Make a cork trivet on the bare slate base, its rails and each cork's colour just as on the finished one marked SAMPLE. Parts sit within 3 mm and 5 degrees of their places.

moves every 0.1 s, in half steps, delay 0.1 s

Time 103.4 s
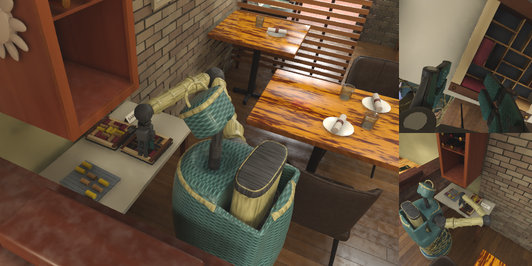C540 R446785546500600499531501595059e531727632

R415502448501442502500e395500470
R418502449501442502500e402506469
R421504450501442502500e407508466
R422504451498444501500e411510461
R422504451498444501500e418508462
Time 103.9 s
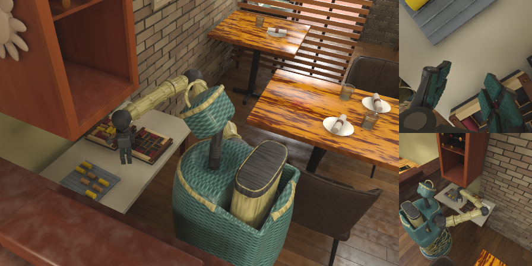C540 R423785532500600500478500598059e502726623

R420504452501442502500e418508458
R417504451501442502500e418510453
R413504449501444502500e418512449
R414504449499446503500e421512445
R426502456499454503500e436508453
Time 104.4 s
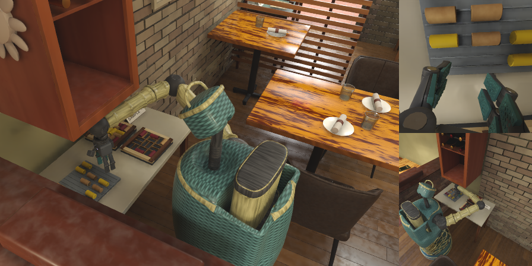C540 R401786518501600499431501573059e479729610

R443502465501466502500e453506464
R464502479501480502500
R480502488499490503500
R491500496499496503500
hold
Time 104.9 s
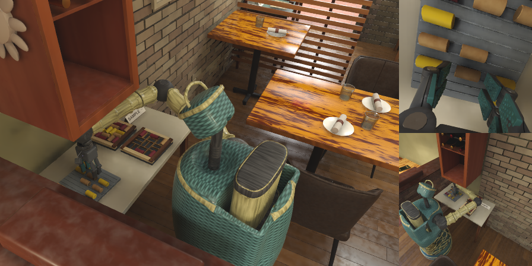C540 R388787510500600499414501551059e467730601

hold
hold
R500510500
R500522500
R500526500e499516503
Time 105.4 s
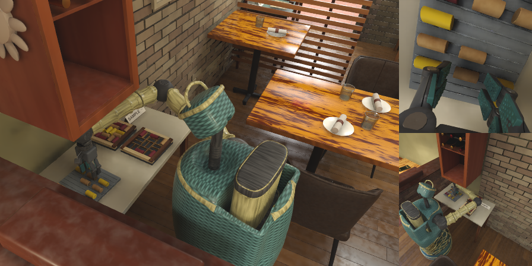C540 R387787510500600499414500550059e467731601

R500522500e498514501
R500514500e497510499
R500506500500500500480
hold
hold
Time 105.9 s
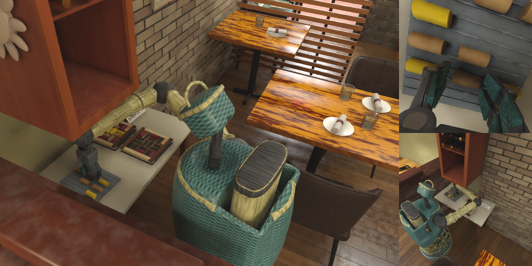C540 R387793510500600499414500550059e466734601

hold
R501498497
R501488497
R501474502
R506456511500506500500e513478507
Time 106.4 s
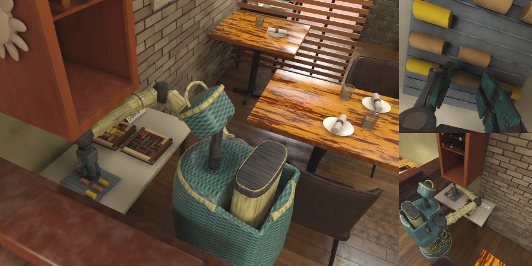C540 R387792510500600499414500551048e466733601

R514444522500514500500e525474516
R532454546500530500500e545478533
R544472569500548500500e568480550
R551490577500558500500e574490553
R549500574499560498500e571496548
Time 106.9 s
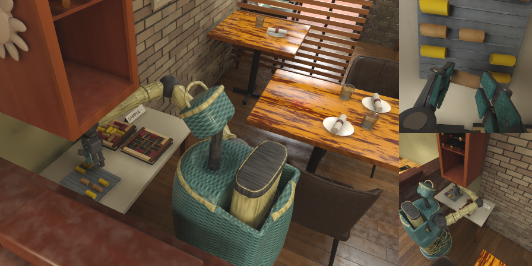C540 R394781520499600499427500568048e476727608

R545504571499558498500e571498544
R544504569499558498500e572496541
R544504569502560499500e570498537
R543504568502560499500e568500534
R543506568499558498500e572500532
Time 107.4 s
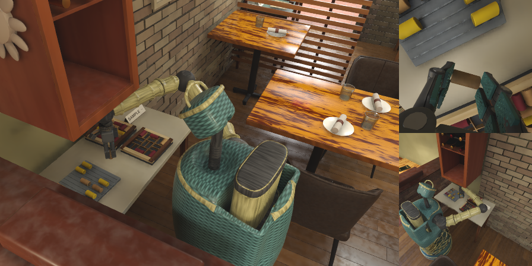C540 R406781539499600499475500597048e496726620

R544504569499558498500e576500532
R548504572500558500500e579500528
R548504572502556499500e578502526
R541504564501546497500e569506522
R533504553499536498500e556506515
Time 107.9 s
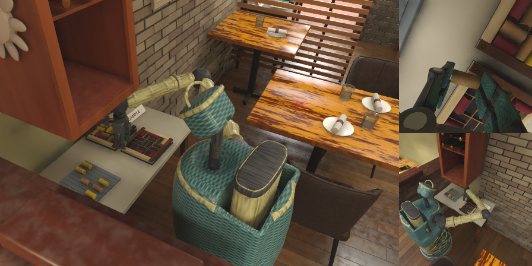C540 R419783559499600499530501595048e517727629

R523502535500524500500
R513500520500512500500
R504500507502504499500
R501500502
hold
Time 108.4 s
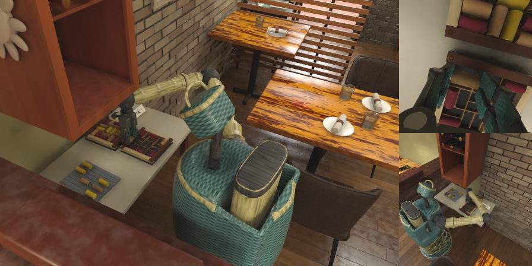C540 R424783568499600499548501588048e527727631

hold
R497514499
R497528499
R500534500e500522504
R500528500498500501500e499522503
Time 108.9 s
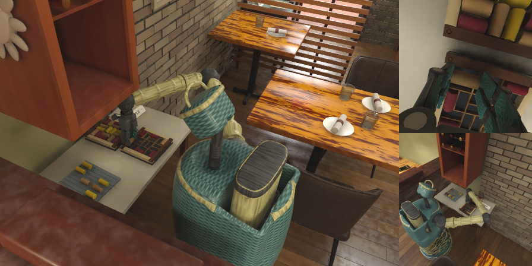C540 R424786568500600500548500588048e527728631

R499520498
R499514498
hold
R500502500500500500510
R500500500500500500506
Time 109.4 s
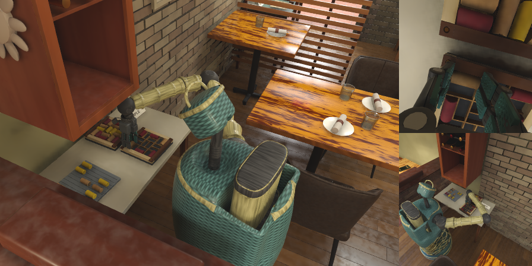C540 R424792568499600499548501588048e527731632

hold
hold
hold
R499488498
R499476494
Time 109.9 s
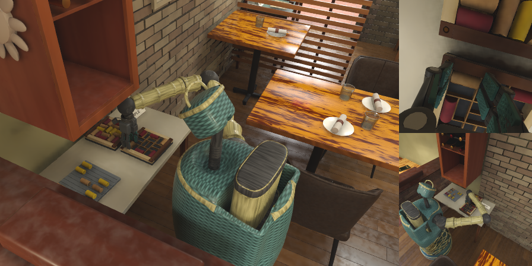C540 R424792568499600499548501588054e527731632

R491466475500490500500
R480466450500478500505e457484487
R467478422500468500500e430486479
R461492403500460500500e409490470
R459498395500454500500e401494464
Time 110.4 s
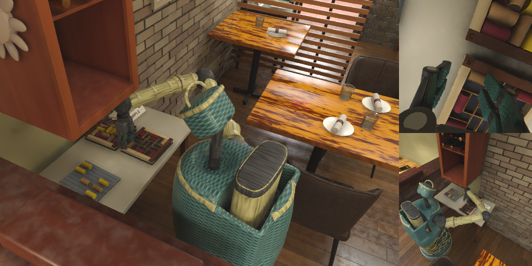C540 R420785558499600499535502594059e518727629

R458502393500450500500e401494460
R459504395500448500500e401500455
R459504395501446502500e404502452
R458504393499446503500e405502446
R458502393498446501500e408502443
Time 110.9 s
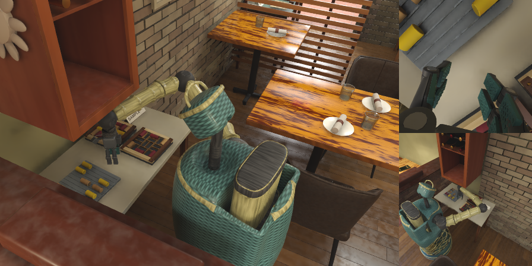C540 R409785529500600499488501599059e491726617

R459502395500446500500e411504439
R459504395500446500500e412506434
R459504395498448501500e416504429
R459502395498450501500e419508425
R460502396499452503500e424506423
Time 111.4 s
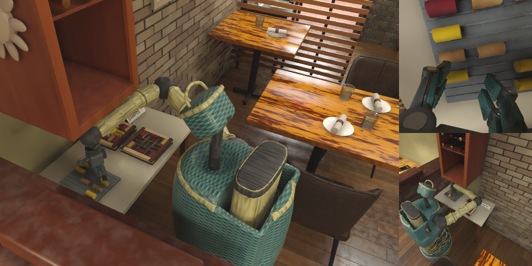C540 R397786500500600499441501581059e466727599

R462504400501456502500e428510421
R468502415501464502500e443506431
R474502435499474503500e457506446
R483500459499484503500
R490500478498492501500
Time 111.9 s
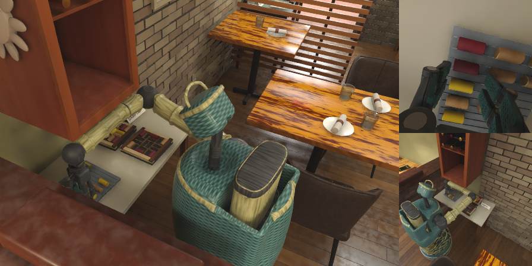C540 R388787476500600500416500553059e449728580

R495500491
R499500498
hold
hold
R502510499
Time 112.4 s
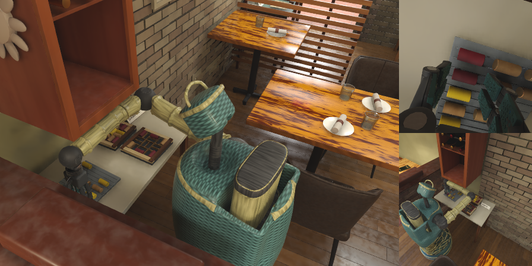C540 R387787473500600499414500550059e447728577

R502522499
R502526499
R502524499e498516501
R501514502e497516499
R501506502500500500480e501504502
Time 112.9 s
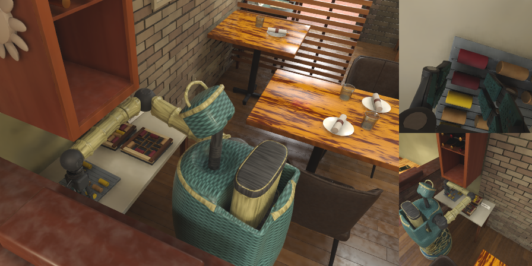C540 R387792472500600499414500550059e446731578

R500502500e500498500
hold
hold
R500498500
R500486500
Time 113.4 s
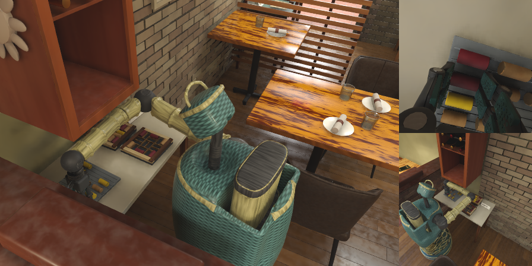C540 R387793472500600499414500550048e446731578

R501472502
R508454511500504500500e513476511
R520444528500508500500e522478524
R539454556500518500500e545478553
R558474582500530500500e566482576
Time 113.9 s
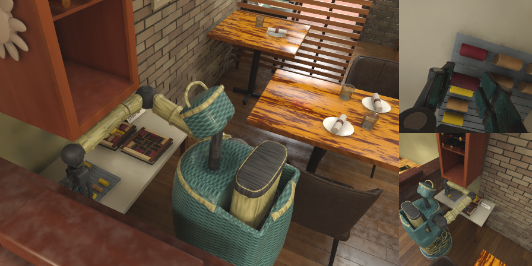C540 R389784475499600499415500553048e449727581

R565490596499536498500e579490587
R569500599499540498500e585496586
R568504597501542497500e590496583
R568506597501542497500e594498579
R568504597501544497500e599498574
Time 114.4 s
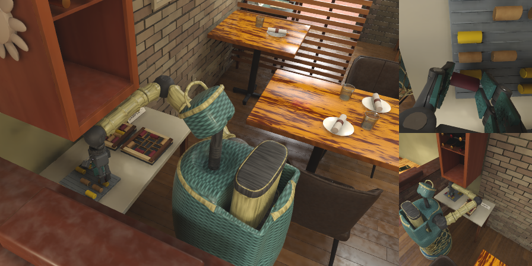C540 R406780500498600499437500578048e471724603

R568504597501544497500e603502570
R568504597501546497500e607504565
R569506599499546498500e614508559
R569506599499546498500e621506556
R568504597501546497500e622508550
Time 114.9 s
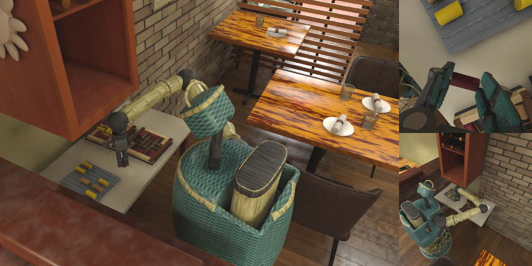C540 R424781527499600499474501597048e500725622

R568502597501546497500e621510539
R568504597501544497500e625514535
R569506599502542499500e629516528
R566506598502542499500e630520523
R567504596499540498500e627522513
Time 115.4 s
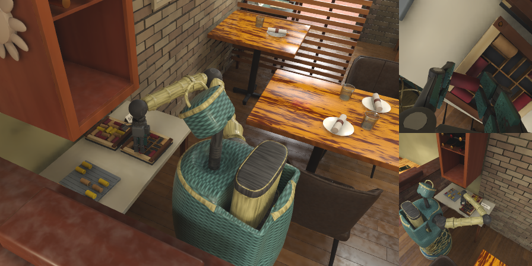C540 R445783556499600499520501598048e542729634

R565504595501538497500e622520507
R554504580501530497500e598520502
R542502561502522499500
R528502539502514499500
R516500521
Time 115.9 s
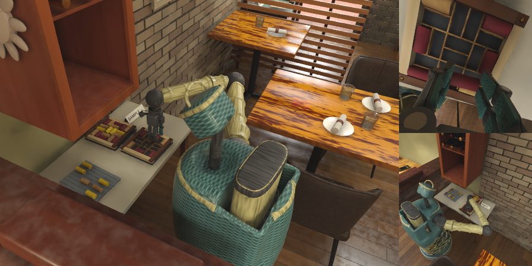C540 R459784576499600499545502589048e564734634

R505500509502502499500
hold
hold
hold
R500512500
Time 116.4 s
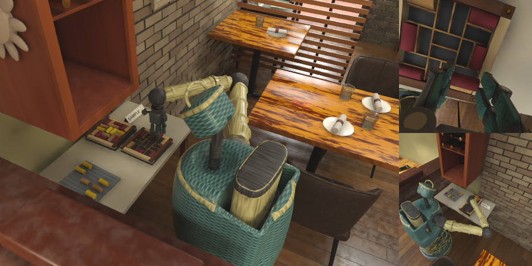C540 R461784579499600500548501588048e568734634

R501524502
R501526502
R500522500
R499518498
R499512498
